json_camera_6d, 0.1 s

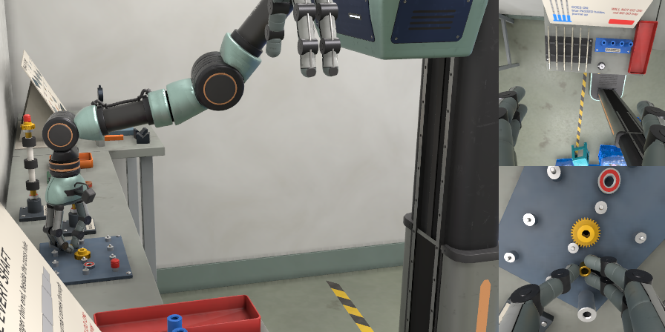R -365 156 1466, 0 96 28, -60 22 -77, 5, tips 0 -11 146, 12 11 147, -12 11 147. L 49 -122 772, 0 96 28, -27 -27 92, 126, tips 0 75 145, 12 -74 147, -12 -74 147. Base. Camera 1436, 0 -96 -28
{"right": {"position": [-0.365, 0.156, 1.466], "rotation": [0.800, 0.171, -0.575, -0.600, 0.222, -0.769], "gripper": 0.005, "thumb": [0.000, -0.011, 0.146], "index": [0.012, 0.011, 0.147], "middle": [-0.012, 0.011, 0.147]}, "left": {"position": [0.049, -0.122, 0.772], "rotation": [-0.962, 0.074, -0.264, -0.274, -0.268, 0.923], "gripper": 0.126, "thumb": [0.000, 0.075, 0.145], "index": [0.012, -0.074, 0.147], "middle": [-0.012, -0.074, 0.147]}, "base": [0.000, 0.000, 0.000]}

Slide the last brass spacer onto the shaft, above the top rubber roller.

{"right": {"position": [-0.366, 0.157, 1.467], "rotation": [0.800, 0.172, -0.575, -0.600, 0.222, -0.768], "gripper": 0.000, "thumb": [0.000, -0.007, 0.144], "index": [0.012, 0.009, 0.146], "middle": [-0.012, 0.008, 0.146]}, "left": {"position": [0.048, -0.122, 0.771], "rotation": [-0.962, 0.074, -0.264, -0.274, -0.268, 0.923], "gripper": 0.126, "thumb": [0.000, 0.075, 0.145], "index": [0.012, -0.074, 0.147], "middle": [-0.012, -0.074, 0.147]}, "base": [0.000, 0.000, 0.000]}
